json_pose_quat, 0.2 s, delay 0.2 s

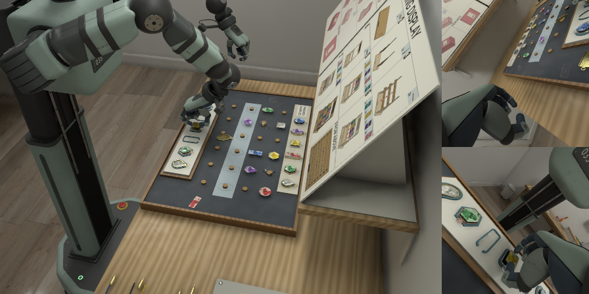R 362 31 45, 0 0 -100, -100 -1 0, 11, tips 14 23 90, 15 56 91, 6 37 55, -8 36 48. L 408 376 83, 0 1 -100, -92 38 0, 7, tips 15 -25 91, 15 -54 92, 5 -36 63, -8 -34 55. Base. Camera 705 -895 805, -21 73 -65, 97 26 -3
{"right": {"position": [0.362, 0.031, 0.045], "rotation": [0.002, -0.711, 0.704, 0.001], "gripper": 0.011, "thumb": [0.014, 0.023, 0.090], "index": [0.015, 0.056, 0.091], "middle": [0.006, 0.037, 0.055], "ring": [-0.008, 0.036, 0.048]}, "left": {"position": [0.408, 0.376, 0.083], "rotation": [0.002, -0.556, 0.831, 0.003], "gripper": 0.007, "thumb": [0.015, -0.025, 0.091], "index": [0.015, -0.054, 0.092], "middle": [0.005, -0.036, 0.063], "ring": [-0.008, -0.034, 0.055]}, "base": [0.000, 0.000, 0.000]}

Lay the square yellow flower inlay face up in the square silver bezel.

{"right": {"position": [0.362, 0.031, 0.039], "rotation": [0.003, -0.697, 0.717, -0.004], "gripper": 0.000, "thumb": [0.014, 0.025, 0.089], "index": [0.015, 0.052, 0.090], "middle": [0.005, 0.037, 0.055]}, "left": {"gripper": 0.008, "thumb": [0.014, -0.025, 0.091], "index": [0.014, -0.054, 0.092]}}
